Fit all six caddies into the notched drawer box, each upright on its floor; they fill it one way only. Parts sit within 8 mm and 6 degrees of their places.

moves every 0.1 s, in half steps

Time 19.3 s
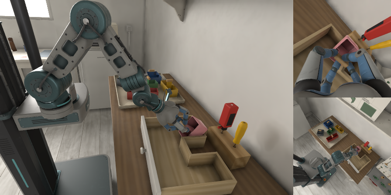C529 R545612394574565516522499403042t500470657i512500650m500531658r484500655e460508380

hold
R504502502i477500486m499452469r534500472
R500488504m499452469
R497470508500498504500m499452469e470486501
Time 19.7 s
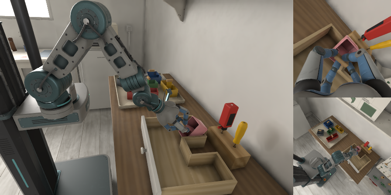C529 R545611394574565516522499403042t500470657i512500651m500531658r484500655e459508381

R499456510499500514500m498452468e461476507
R501450506498502526500i475500483m498452468r533500473e469468511
R503456506495502534500m498452469
R506466505495502538500m498452468
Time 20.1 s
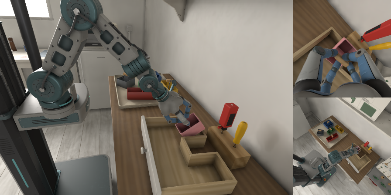C529 R545603396563576515522501402043t500470657i513500652m500532658r485500654e453502383

R506468503495502540500i475500483m498452468
R508468503495502540500m498452468
R510470505495502540500m498452468
R510472503495502540500i475500484m498452468
